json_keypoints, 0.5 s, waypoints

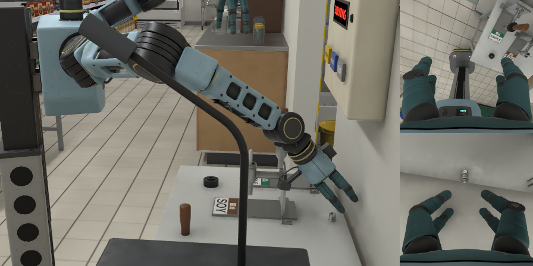R 594 -509 60, 64 -5 -77, 8 100 0, 49, tips 19 -32 131, 19 32 131, -19 33 131, -19 -33 131. L 483 -67 388, 0 0 -100, 0 -100 0, 112, tips 19 66 131, 19 -66 131, -19 -66 131, -19 66 131. Base. Camera 21 -1416 548, 25 92 -32, 96 -26 0
{"right": {"points": [516.9, -503.1, 152.2, 590.9, -543.6, 60.2, 596.6, -475.2, 60.3], "thumb": [18.5, -32.4, 131.0], "index": [18.6, 32.4, 131.2], "middle": [-18.6, 32.6, 131.2], "ring": [-18.6, -32.7, 131.2]}, "left": {"points": [483.0, -67.3, 508.1, 482.9, -132.9, 388.0, 482.9, -1.2, 388.3], "thumb": [18.6, 66.1, 131.0], "index": [18.6, -66.1, 131.0], "middle": [-18.6, -66.1, 131.0], "ring": [-18.6, 66.1, 131.0]}, "base": [0.0, 0.0, 0.000]}

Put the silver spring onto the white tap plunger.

{"right": {"points": [513.7, -505.6, 142.0, 587.5, -542.7, 49.6, 592.8, -480.8, 49.9], "thumb": [18.5, -31.6, 130.9], "index": [18.6, 30.4, 131.2], "middle": [-18.6, 30.6, 131.2], "ring": [-18.6, -30.7, 131.2]}, "left": {"points": [482.2, -66.8, 507.5, 482.2, -132.6, 387.5, 482.1, -0.9, 387.6]}, "base": [0.1, -0.5, 0.000]}
